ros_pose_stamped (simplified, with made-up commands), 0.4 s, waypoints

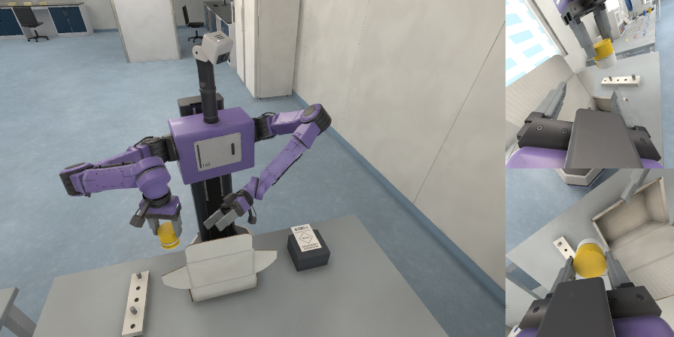R 467 -267 256, 0 0 -100, 50 87 -1, 57. L 466 -128 215, 41 -91 -10, -75 -27 -61, 85. Base. Camera 1037 -238 867, -73 32 -60, 40 92 0
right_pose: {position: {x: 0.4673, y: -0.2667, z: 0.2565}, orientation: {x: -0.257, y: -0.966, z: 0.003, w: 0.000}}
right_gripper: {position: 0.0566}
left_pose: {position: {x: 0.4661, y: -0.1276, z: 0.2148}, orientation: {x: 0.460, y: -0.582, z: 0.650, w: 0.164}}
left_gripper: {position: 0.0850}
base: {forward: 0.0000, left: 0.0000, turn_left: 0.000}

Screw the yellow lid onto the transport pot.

right_pose: {position: {x: 0.4673, y: -0.2666, z: 0.2567}, orientation: {x: -0.257, y: -0.966, z: 0.003, w: 0.000}}
right_gripper: {position: 0.0495}
left_pose: {position: {x: 0.4507, y: -0.1921, z: 0.2105}, orientation: {x: 0.552, y: -0.452, z: 0.575, w: 0.400}}
